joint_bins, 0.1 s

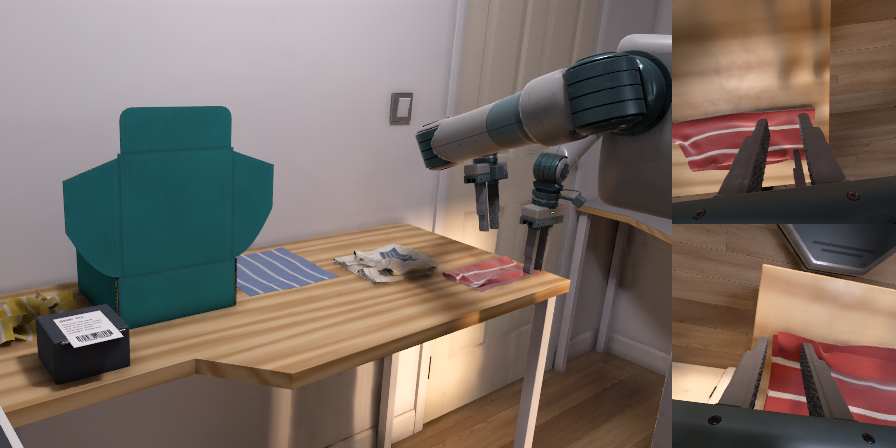R joints 85 45 -126 129 -121 61 -87, 410 -221 13, 1 3 -100, 0 100 3, 38. L joints 69 -10 -80 65 -103 96 74, 536 -187 98, -21 0 -98, 0 -100 1, 34. Torso joints 804. Base. Camera -417 1221 547, 71 -65 -27, -66 -75 6

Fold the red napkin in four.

128 128 128 128 128 128 128 70 128 128 128 128 128 128 128 68 128 128 128 128
